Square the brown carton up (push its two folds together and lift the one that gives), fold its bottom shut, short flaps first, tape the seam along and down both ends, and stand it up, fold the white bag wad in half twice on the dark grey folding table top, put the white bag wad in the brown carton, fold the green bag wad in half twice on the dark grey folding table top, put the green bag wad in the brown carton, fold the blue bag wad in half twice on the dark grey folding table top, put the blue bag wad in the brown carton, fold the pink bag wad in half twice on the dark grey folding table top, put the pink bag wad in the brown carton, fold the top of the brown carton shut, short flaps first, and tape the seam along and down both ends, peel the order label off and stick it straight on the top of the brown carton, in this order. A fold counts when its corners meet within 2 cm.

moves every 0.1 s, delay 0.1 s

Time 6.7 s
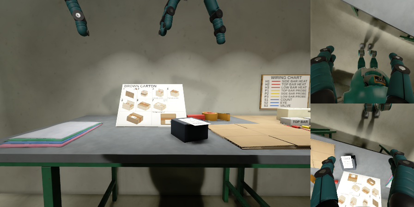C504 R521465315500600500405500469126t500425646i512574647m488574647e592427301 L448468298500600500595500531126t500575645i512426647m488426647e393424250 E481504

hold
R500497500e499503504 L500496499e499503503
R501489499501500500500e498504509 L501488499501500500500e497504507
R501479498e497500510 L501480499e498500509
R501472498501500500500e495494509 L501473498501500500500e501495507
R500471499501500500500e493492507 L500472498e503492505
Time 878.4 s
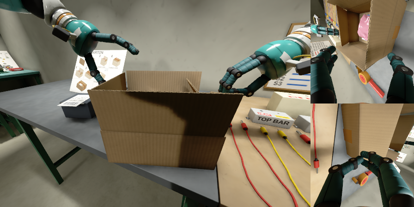C526 R549529323430569515429429496000t500493642i512504646m488503646e625463251 L474512334574567493433574507124t500571645i512430646m488431647e389468277 E502525

R494523503t500504498i500497498m500497498
R490522501t500514493i500489494m500489494e493509510
R490522501t500522488i500482491m500482490
R491521501t500516491i500487494m500486493
R493517500t500508496i500493497m500492496 L500501500
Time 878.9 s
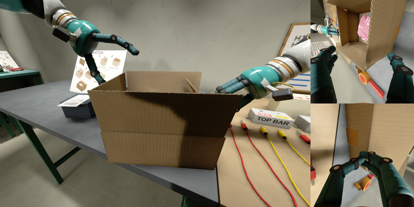C526 R544541324429569516430429496000t500498641i512501644m488501645e623471255 L474512334574567493433574506124t500571645i512430646m488431647e389468277 E502525

Rt500502499i500498499m500497499
R499501500t500496502i500503501m500502501
Rt500495502i500504502m500503502
Ri500503501m500502501
R499500500 L504498500
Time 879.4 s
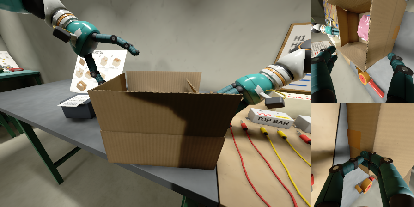C526 R543544324429569516430429496000t500494643i512505646m488503646e622473257 L474513334574567493433574506124t500571645i512430646m488431647e389468277 E502525

R497500500t500504498i500496498m500497498 L511495499
R496500500t500514493i500488495m500489494 L516494499
R496500501t500522487i500482491m500483490 L518494499
R496500501t500516490i500487493m500486492 L519496499
Rt500508495i500493496m500492496 L519499499
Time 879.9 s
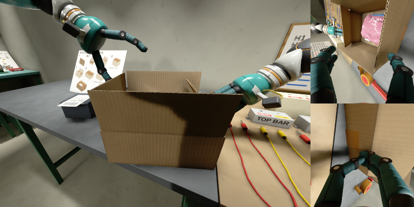C526 R541544325429569516430429496000t500498641i512501644m488501645e621473258 L481510334574567492433574506124t500571645i512430646m488431647e392467279 E502525

Rt500501499i500498499m500498499 L519502498500500502500
Rt500496502i500504502m500503502 L520504498
Rt500496502i500505502m500503502 L521507498500500502500t500497501e512497508
Rt500497501m500503501 L521511498500500502500
R499499500 L521513498500500502500t500495502
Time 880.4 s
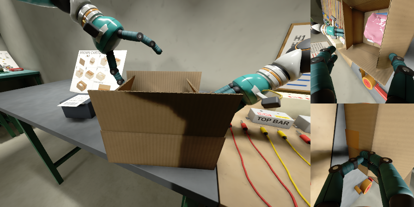C526 R541544325429569516430429496000t500494643i512502645m488502646e621473258 L491512333571571493430571507126t500574644i512430646m488431647e397466283 E502525

Ri500503501 L519515499500500503500
L516516499500500503500t500495502
Rt500499501 L514517499501500503500t500494502
Rm500501501 L512518499501500503500t500494503
Rt500500501i500502501 L511518499500500503500t500493503
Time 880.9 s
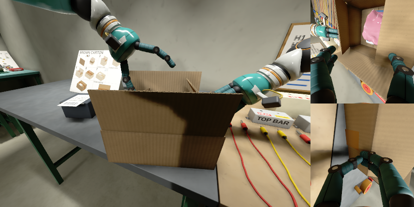C526 R541544325429569516430429496000t500493643i512503645m488503645e621473258 L499519332565576494424565507126t500573645i512430646m488431647e405466287 E502525

L508517499500500503500
L506513499500500502500e507500503
L503510499500500501500
Ri500501501 L503509499500500501500
Rm500500501 L502508499500500501500t500499500
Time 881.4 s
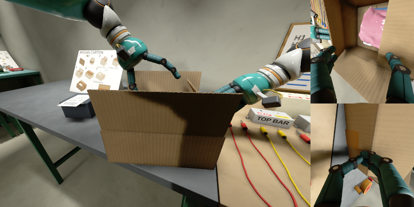C526 R541544325429569516430429496000t500493643i512503645m488503646e621473258 L502526332560580494421560507120t500568647i512430646m488431647e409466289 E502525

Rt500501500m500500501 L501505500t500501499
Rm500499500 Lt500502499
Ri500501500m500500499 L499502500t500503499
Lt500503499
R501491497499500498500 Lt500504498
R505477492497500496500m500499500 Lt500504498
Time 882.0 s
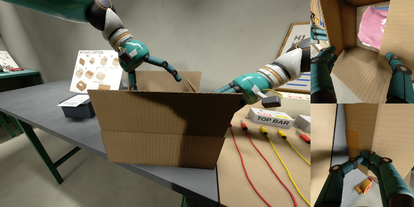C526 R541544324429569516430429496000t500493644i512503645m488503646e621473258 L502527332559580494420560507120t500568646i512430646m488431647e410466289 E502525

R507469488496500495500t500501500m500499500e504470493 Lt500505498
R504469487495501495500
R496472487495501495500 Lt500506499
R487478486495500496500t500501500
R481482488496500497500 Lt500506499
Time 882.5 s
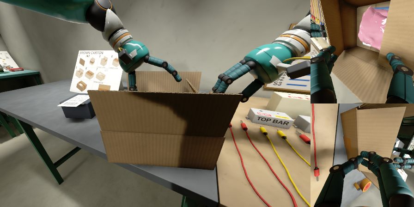C526 R542529318436576511424435502000t500494644i512504646m488503646e623460255 L502527332560580494420560507122t500569646i512430646m488431647e410467289 E502525

R479485490497500497500
R478492493498500496500t500501500 Lt500505498
R478500498499500495500e485490515 Lt500505498
R479506501499500495500e482492518
R481509502499500496500t500501500 L499502501
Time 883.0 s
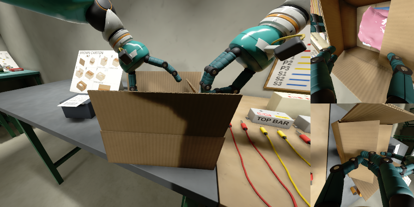C526 R531525314442581508419441505000t500494644i512504646m488503646e618454259 L502527332560580494420560507124t500571646i512430646m488431647e410467289 E502525

R483512502499500496500 L499503501t500504498
R485513502500500496500
R486514502500500496500t500502500 L500503500500500501500
R488516501500501497500m500499500 L500504500500500503500
R491515501500501497500t500506498i500495499m500495498 L502505500500500508500t500501500
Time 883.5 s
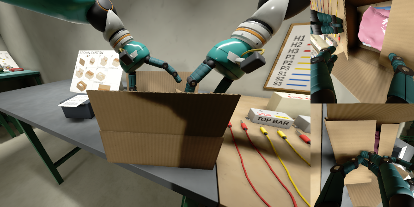C526 R523530315448585507415447505000t500494644i512504646m488503646e609453268 L502528332559581494420559507126t500573644i512430646m488431647e411467289 E502525

R494513500500500498500t500515492i500488494m500487493 L504507500501500514500
R496510500t500522487i500481490m500480489 L506509500502500518500
R498507500499500499500 L507510500502500520500t500501500
R500504500t500519488m500483490 L506510500501500519500t500501500
Rt500516490i500484492m500484491 L505510500501500518500e537489504
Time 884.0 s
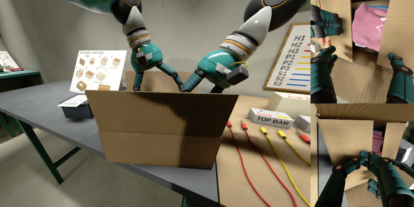C526 R520536315451587506413450506000t500500643i512502645m488501646e605455271 L505532332532595496406533509125t500572645i512430646m488431647e424460292 E502525

L504511500501500517500e537491503
R501501499e499496500 L504510500502500517500t500501500
R504495498502497499500i500485492m500485492 L502509500502499512500
R507486496504492498500t500515490i500485492 L501508500501500505500
R508479496506489498500t500512493i500488494m500488494 L499512500t500499500i500500501
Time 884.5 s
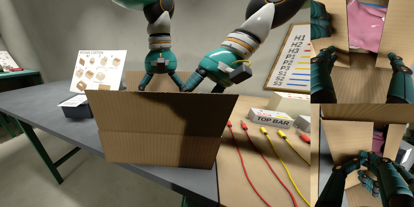C526 R521534315451587507413451502000t500499643i512502645m488501646e605453271 L506537332505600499401505509125t500572645i512430646m488430646e443456293 E502525

R508476495506487498500t500507496i500492496m500492496 L500513500
R506474493507485497500t500502498i500496498m500496498 L500510500
R501471490509481496500t500497501i500501501m500501500
R495468486511477496500m500501500e501482493 L500504500t500498500
R492467485513476496500t500498500i500501500 Li500502500
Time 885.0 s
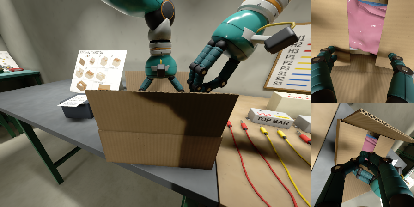C526 R523520310455589505414458469000t500496643i512503646m488503646e610448266 L506540332505600499401505509126t500573645i512429647m488430646e444458294 E502525

R491469483513475495500 Lt500497501
R491473482513474495500t500499500
R490482480513472495500 Li500502501
R489493477514470494500e496492500 Lt500496501
R489501474515470494500e495493501 Li500502501
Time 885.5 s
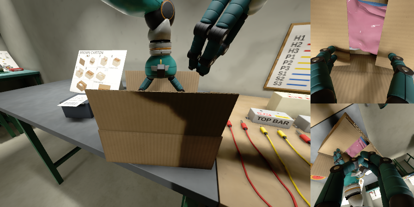C526 R518506300460591507439479423000t500495643i512503646m488503646e609440263 L506540332505600499401505509126t500573645i512430646m488430646e444458294 E502525

R489503474514470495500e495493501 Lt500496502m500501501
R490505476513471495500e494497504
R491505479512474495500
R494509484509483497500
R497512491 Li500502501
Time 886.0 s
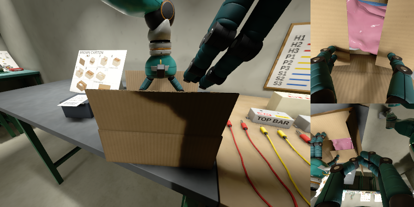C526 R513509287465593511485506401000t500495643i512503646m488503646e606438265 L506540332505600499401505509124t500571646i512430647m488430647e444458294 E502525

R499516495501499500500 Lm500501500
R500516496
R500512498
Lt500497500
R500501500
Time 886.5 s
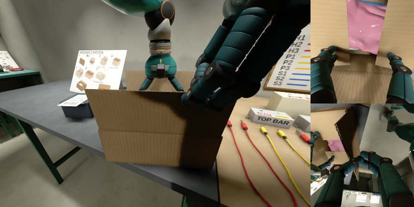C526 R513515284465593512488508401000t500495643i512503646m488503646e605441267 L506540332505600499401505509123t500571646i512430647m488430647e443458294 E502525

Lt500498500
hold
R499501503501501500500 L501504500i500502500
R498502507503502500500 L501505500
R498503509504502499500 Lt500499501
R498503509505502499500 L501506500m500499500
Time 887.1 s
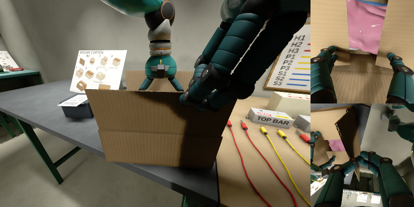C526 R512516286465592514487510401000t500495643i512503646m488503646e605441268 L506540332505600499401505509123t500571645i512430647m488431647e444458294 E502525

R498502510505502500500
R499503510506503500500
R501503510507503499500e495498502
R501503510508503499500e495498502 Li500500501
R501504512508503499500t500503498i500496498m500496498e496501503 Li500499500
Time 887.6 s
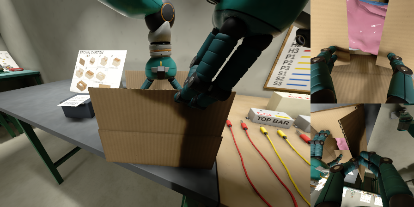C526 R512517291467591526483521404000t500496643i512504646m488503646e602441269 L506541332505600499401505509123t500571646i512431647m488430647e444459294 E502525

R501505513507503500500t500498501i500499500m500500499e497504504
R501506513506503500500t500507496i500492496m500493496
R501507512504502500500t500515491i500486493m500486493
R501508512t500518488i500483491m500483491 Li500499500m500501500
R502509512t500514492i500486493m500487493
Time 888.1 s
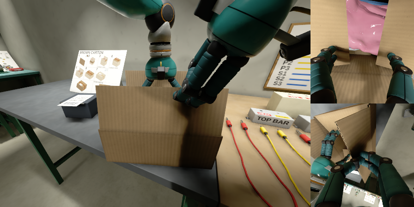C526 R512519297469587538478532408000t500499641i512502645m488502645e601442271 L506541332505600499401505509124t500571646i512431647m488429647e444459294 E502525

R502510512t500507496i500492496m500491496 Lt500499500i500498499
R501511512499499500500t500504498i500495498m500494498
R501509510498499500500t500501500i500498499m500497499
Rt500498502i500499500m500498500
hold
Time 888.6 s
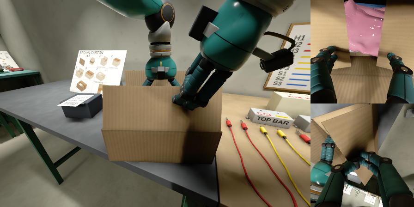C526 R513523302469588537479531407000t500499641i512503645m488502646e601445272 L506541332505600499401505509123t500570646i512429646m488430647e444459294 E502525

Rt500499501m500498499 Li500501501
Rt500500501i500496499m500497498
R501505504499499500500t500501501m500496498
R503509506499497500500t500502500i500494497m500494497
R504512509498496500500t500499501i500496498m500495498 L500503499t500501500
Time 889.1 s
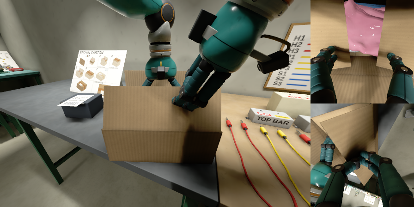C526 R513524302468588536480531407000t500499642i512504646m488503646e601445272 L506541332505600499401505509123t500570646i512429646m488430647e444459294 E502525

R505514512497496500500 Li500502501
R505516515496497500500i500497499
R504518516495498500500
R503517515495498500500t500501500i500496499m500497498 Lt500501499
R503516512496498499500t500502499m500496498
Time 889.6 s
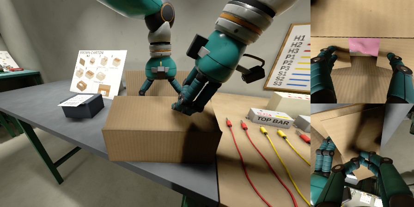C526 R514531308466590528486524404000t500498643i512504646m488503646e601449273 L506541332505600499401505509123t500570646i512429647m488430647e444459294 E502525

R502515509497499500500t500503499i500494498m500495498 Lt500502499i500503500
R501514507497499500500t500504499i500494498
R501513506498499500500t500498501i500499500m500499499
R501513504498499500500
R501512502t500498501i500501501 Li500499500
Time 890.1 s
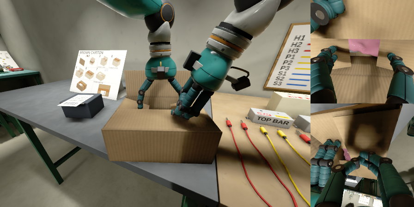C526 R514536311465591523488520403000t500497643i512502644m488503646e600452275 L506541332505600499401505509122t500571645i512432647m488430647e444459294 E502525

Rt500498501m500499500 Li500498500
Lt500501500
Ri500503503
Rt500498501
Rt500498500m500500499
